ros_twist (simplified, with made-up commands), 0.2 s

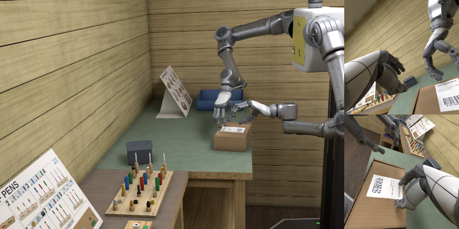R 463 -20 107, -12 0 -99, 58 81 -7, 53, tips 14 21 134, 25 81 135, 5 98 139, -12 82 131. L 423 114 164, 80 -10 -59, -60 -5 -80, 38, tips 14 -24 134, 25 -78 135, 6 -78 135, -11 -78 131. Base. Camera 648 1961 720, 4 -96 -27, -100 -3 -5

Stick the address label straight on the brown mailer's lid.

right_twist: {linear: {x: -0.158, y: -0.076, z: 0.008}, angular: {x: 0.00, y: 0.00, z: 0.00}}
right_gripper: {position: 0.046}
right_thumb: {thumb_x: 0.000, thumb_y: 0.000, thumb_z: 0.000}
right_index: {index_x: 0.000, index_y: 0.000, index_z: 0.000}
right_middle: {middle_x: 0.003, middle_y: -0.061, middle_z: -0.010}
right_ring: {ring_x: 0.000, ring_y: 0.000, ring_z: 0.000}
left_twist: {linear: {x: -0.004, y: 0.004, z: 0.001}, angular: {x: 0.00, y: 0.00, z: 0.00}}
left_gripper: {position: 0.038}
left_thumb: {thumb_x: 0.000, thumb_y: 0.000, thumb_z: 0.000}
left_index: {index_x: 0.000, index_y: 0.000, index_z: 0.000}
left_middle: {middle_x: 0.000, middle_y: 0.000, middle_z: 0.000}
left_ring: {ring_x: 0.000, ring_y: 0.000, ring_z: 0.000}
cmd_vel: {linear: {x: 0.000, y: 0.000}, angular: {z: 0.00}}
